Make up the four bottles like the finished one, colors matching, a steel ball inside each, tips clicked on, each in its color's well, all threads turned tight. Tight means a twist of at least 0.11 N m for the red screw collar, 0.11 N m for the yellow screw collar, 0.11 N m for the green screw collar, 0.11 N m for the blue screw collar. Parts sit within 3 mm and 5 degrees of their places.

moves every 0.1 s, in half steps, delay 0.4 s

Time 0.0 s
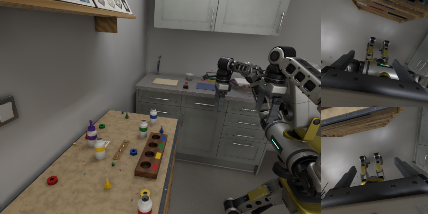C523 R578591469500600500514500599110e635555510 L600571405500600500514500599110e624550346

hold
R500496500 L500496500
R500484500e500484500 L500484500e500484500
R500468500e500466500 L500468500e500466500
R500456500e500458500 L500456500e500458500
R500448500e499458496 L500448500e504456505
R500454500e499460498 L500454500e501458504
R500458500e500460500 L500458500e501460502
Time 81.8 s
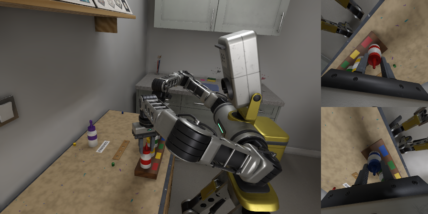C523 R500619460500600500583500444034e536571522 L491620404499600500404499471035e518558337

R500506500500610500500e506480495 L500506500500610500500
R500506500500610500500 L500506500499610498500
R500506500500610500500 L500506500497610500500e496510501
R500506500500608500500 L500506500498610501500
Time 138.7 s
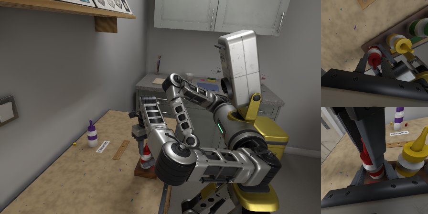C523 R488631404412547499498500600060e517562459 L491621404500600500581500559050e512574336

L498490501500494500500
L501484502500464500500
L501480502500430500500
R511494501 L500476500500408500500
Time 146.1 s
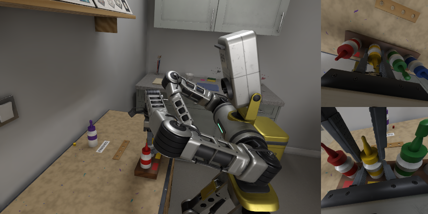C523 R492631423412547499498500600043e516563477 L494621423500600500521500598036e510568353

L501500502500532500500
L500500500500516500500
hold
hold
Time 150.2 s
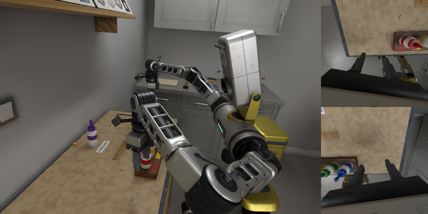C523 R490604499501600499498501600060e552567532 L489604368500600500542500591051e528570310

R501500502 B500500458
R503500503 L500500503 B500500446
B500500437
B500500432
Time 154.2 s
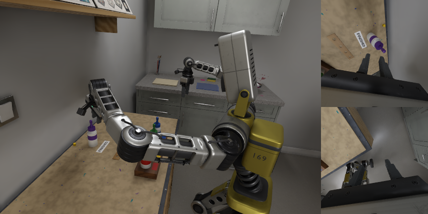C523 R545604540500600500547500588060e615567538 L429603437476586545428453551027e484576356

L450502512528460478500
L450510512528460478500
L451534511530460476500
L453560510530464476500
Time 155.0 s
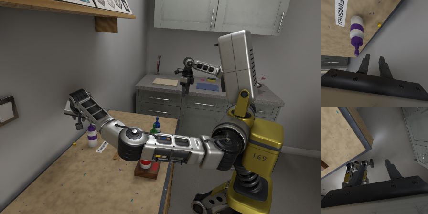C523 R545604540500600500547500588060e615567538 L407608442467572561406476477027e482583365

L483572502509488492500
L491548502506494495500
L496524501
L498510501
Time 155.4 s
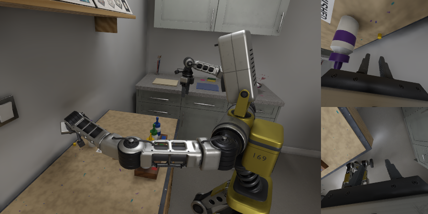C523 R545604540500600500547500588060e615567538 L400625443464566566410493458027e481594368

hold
hold
hold
hold
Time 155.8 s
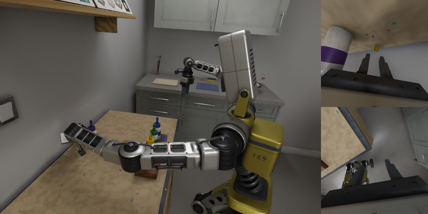C523 R545604540500600500547500588060e615567538 L397637444463564568412500452027e481600372

hold
L499512498
L499524498
L500528500
L500522500
L500512500
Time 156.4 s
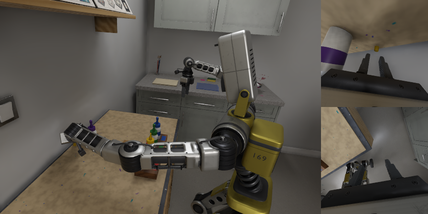C523 R545604540500600500547500588060e615567538 L397637444463564568412500452027e481600372

L501506502500500500473
hold
L500502500
hold
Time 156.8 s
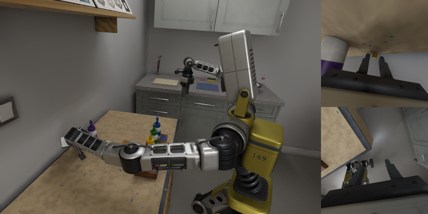C523 R545604540500600500547500588060e615567538 L397643443463564567412500452027e481603373

hold
hold
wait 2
L500496500
L504478499
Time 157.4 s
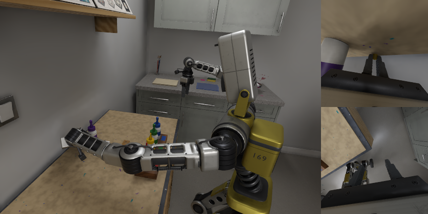C523 R545604540500600500547500588060e615567538 L397643443463564568412500452012e481603373

L511452498497504500500e497468479
L526430493494510500500
L540416491490516498500
L550412491487522498500
L557412490486524499500
L563416487486526499500
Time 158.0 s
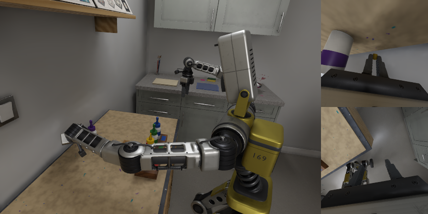C523 R545604540500600500547500588060e615567538 L399636443464565567411499454012e481600370

L570422486487530498500
L586444483489538496500
L600466481488546495500
L609482479488550495500
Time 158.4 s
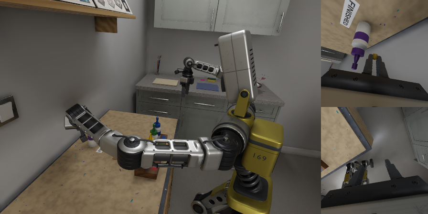C523 R545604540500600500547500588060e615567538 L411617441475571566405496469012e481589363

L612488479490552495500
L613492478495554494500
L613492478498554491500e509500471
L613492478502554490500
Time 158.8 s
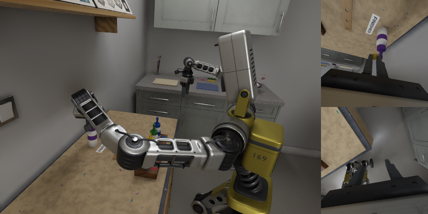C523 R545604540500600500547500588060e615567538 L430606437497578563400496499012e483583356

L612490476506552489500
L612492476511552488500
L612490476512550487500
L611492478517548486500
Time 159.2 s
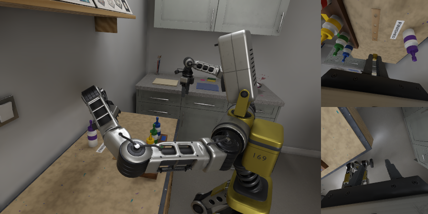C523 R545604540500600500547500588060e615567538 L455604432523580556407501538012e485583349

L602496480519544486500
L575506485515532490500e507514483
L547512490509520492500e505510488
L526510496506512495500e502506496
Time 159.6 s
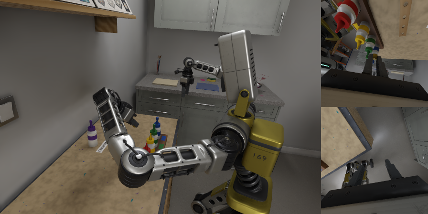C523 R545604540500600500547500588060e615567538 L480602427549573548428503569012e487586343

L510506499
L503502500
L500500500502500499500
hold
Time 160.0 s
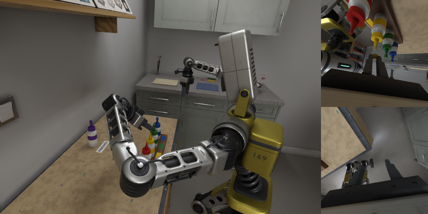C523 R545604540500600500547500588060e615567538 L494603424563565542444501583012e489589339

hold
hold
L500508500
L501514502
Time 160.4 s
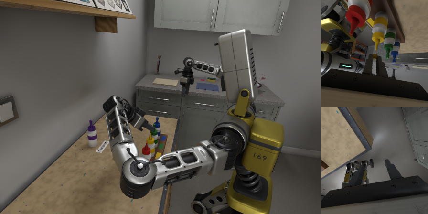C523 R545604540500600500547500588060e615567538 L495603424565564542446500584012e489590339

L500520500
L500520500
L500514500
L500506500
L500502500
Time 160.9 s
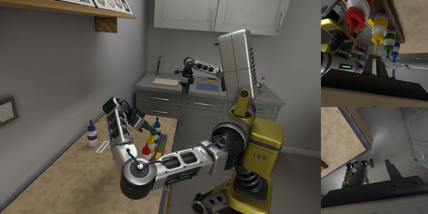C523 R545604540500600500547500588060e615567538 L495605424565563542446500584012e489591338

hold
hold
L500500500
L500504500
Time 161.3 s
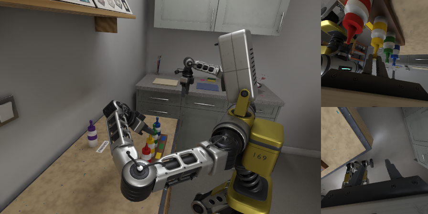C523 R545604540500600500547500588060e615567538 L495608424565564542446500584012e489592338

L500510500
L500516500
L500524500
L500530500
L500534500496500501500
L500538500
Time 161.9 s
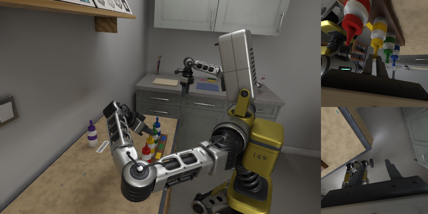C523 R545604540500600500547500588060e615567538 L495609424565563542446499584012e489592338

L500534500
L500526500
L500508500
L500492500
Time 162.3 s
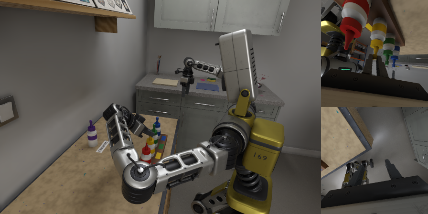C523 R545604540500600500547500588060e615567538 L495611424565562543446498584013e490593337

L500478500
L500468500
L500478500
L500490500
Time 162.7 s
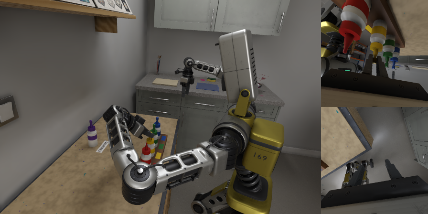C523 R545604540500600500547500588060e615567538 L495612424565563543446499584012e490593337

hold
hold
hold
hold
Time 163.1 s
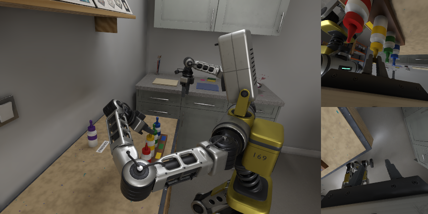C523 R545604540500600500547500588060e615567538 L495607424565564542446500584012e489592338

hold
hold
hold
L500512500
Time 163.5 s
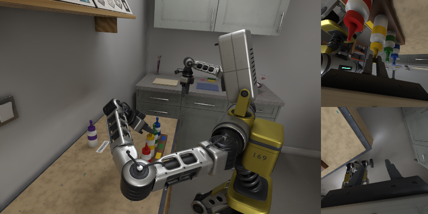C523 R545604540500600500547500588060e615567538 L495607424565564542446500584012e489592338

L500522500
L500524500
L500522500
L500516500
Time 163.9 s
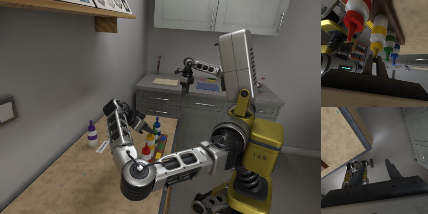C523 R545604540500600500547500588060e615567538 L495607424565564542446500584012e489592338

L500508500
hold
hold
L500508500498500501515
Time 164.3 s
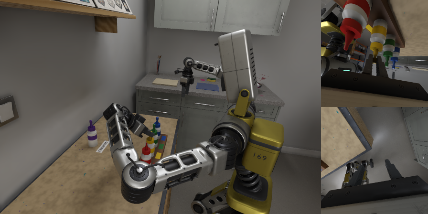C523 R545604540500600500547500588060e615567538 L495611424565564542446500584012e489593337

hold
hold
hold
hold
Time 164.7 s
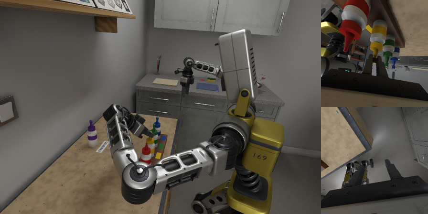C523 R545604540500600500547500588060e615567538 L495612424565563542446499584014e489593337

hold
L500486500e498490501
Re502500499 L500462500e497482505
L497448503497498500500e493480514
L490446506490492501500e490476522
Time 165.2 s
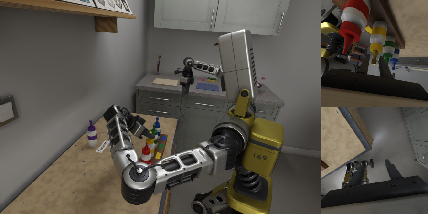C523 R545604540500600500547500588060e615567538 L495613424564564542446500584027e489594337

L478460511480484502500e490472525
L466484516470474502500
L457504521466468503500
L452512524463462506500
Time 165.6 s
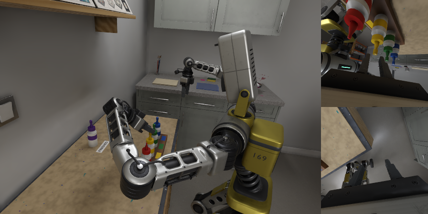C523 R545604540500600500547500588060e615567537 L495604425564565542444501583027e489591339

L452514524463458506500
L452512524464458508500
L449512524467456508500
L450512525468454509500
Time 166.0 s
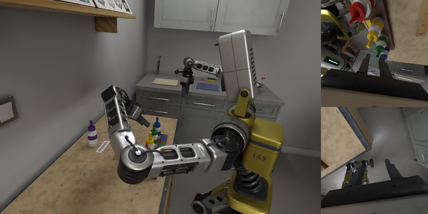C523 R545604540500600500547500588060e615567537 L487601428554575538428518568027e486585345

L452512524470452511500
L450512522472452511500
L450512522476450513500e500470537
L449510524478450514500
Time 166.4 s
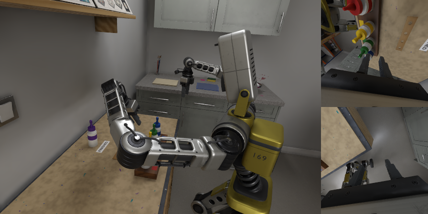C523 R545604540500600500547500588060e615567537 L475604433539587531410528534027e484580354

L449508524481450514500
L450510525483448514500
L450510522485448516500
L450510522486448517500
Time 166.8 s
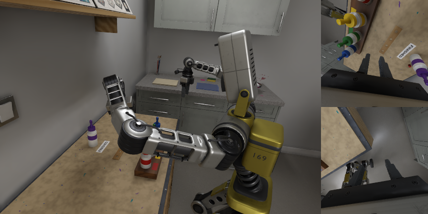C523 R545604540500600500547500588060e615567537 L464607438521595523403523493027e484574362

L450508525490448519500
L450508525493448519500
L449508524494448521500
L449508524497448521500
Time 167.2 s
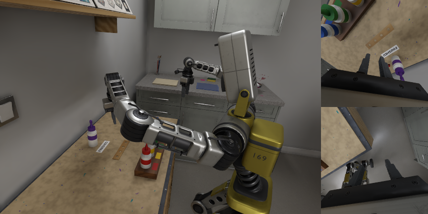C523 R545604540500600500547500588060e615567537 L453609443502599514412509453027e484570371

L450506522500448524500
L450506522503448524500
L449506524505450524500
L449508524507450526500
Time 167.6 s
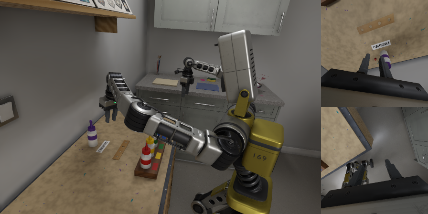C523 R545604540500600500547500588060e615567537 L442611449483598506437494422027e485568382

L452508524508450527500
L452508524511452528500
L453522522514456528500
L457548521512462526500
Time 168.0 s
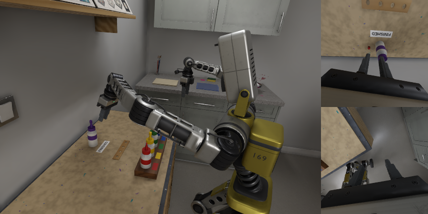C523 R545604540500600500547500588060e615567537 L430612454465594497474488404027e488568393

L466572516510472521500
L479588510506484513500
L490584504504492507500
L498564501
